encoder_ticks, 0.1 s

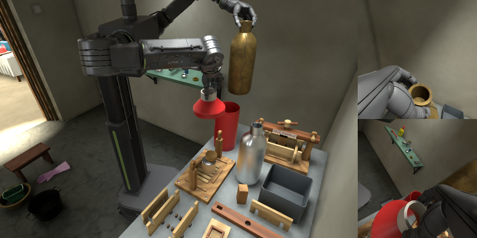R joints 122 66 -122 105 134 -66 -65, 448 -239 414, 0 0 -100, -1 100 0, 51, tips 13 8 105, 18 71 106, 3 72 105, -10 66 102, -24 68 92. L joints 129 26 -104 103 75 -58 127, 553 -33 608, 27 -64 -72, -92 -39 0, 36, tips 13 -15 104, 17 -63 105, 3 -64 105, -11 -60 102, -23 -59 92. Torso joints 868. Base. Camera 551 -930 769, -25 79 -56, 96 27 -5
3432,2794,662,3239,3577,1302,1313,51,13,8,105,18,71,106,3,72,105,-10,66,102,-24,68,92,3519,2345,866,3225,2901,1390,3490,36,13,-15,104,17,-63,105,3,-64,105,-11,-60,102,-23,-59,92,868,0,0,2048

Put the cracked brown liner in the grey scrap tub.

3425,2791,663,3223,3583,1298,1299,36,13,28,103,18,58,105,3,67,104,-11,64,102,-24,68,92,3514,2332,865,3209,2903,1392,3485,22,15,-41,97,17,-48,102,4,-56,103,-10,-57,101,-23,-60,92,868,14,-21,2048
